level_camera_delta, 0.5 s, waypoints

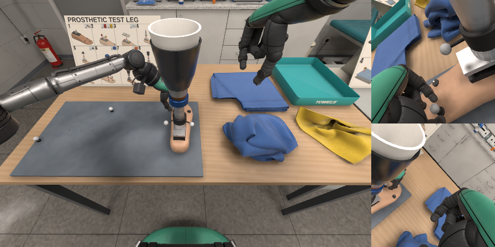R 130 162 271, 0 100 -1, -26 1 97, 24, tips 15 20 124, 15 74 125, 6 44 74, -10 40 66, -22 39 59. L -42 407 414, 3 100 1, -99 3 -14, 12, tips 15 -28 124, 15 -66 126, 6 -43 73, -10 -40 65, -22 -40 59. Base. Head 0 42. Camera 1268, 0 77 64, 100 0 0

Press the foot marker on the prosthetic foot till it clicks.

R500500500500500500501t500500500i499500501m500500499r500500499l500500500 L500478500500500500501t500500500i500500500m500499501r500500501l500501501 B500500500
